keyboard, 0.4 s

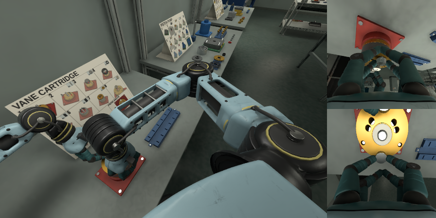R -122 460 134, 0 100 0, 45 0 89, 18, tips 18 -17 130, 19 17 130, -19 7 129, -19 -2 128. L -231 470 188, 46 88 -5, 10 0 99, 0, tips 19 3 130, 19 -6 131, -19 -17 131, -19 17 130. Base. Camera 574, 0 76 65, 100 0 0

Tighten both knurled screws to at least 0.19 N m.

R> x15 L> d1 w1 e1 ring 0 0 1
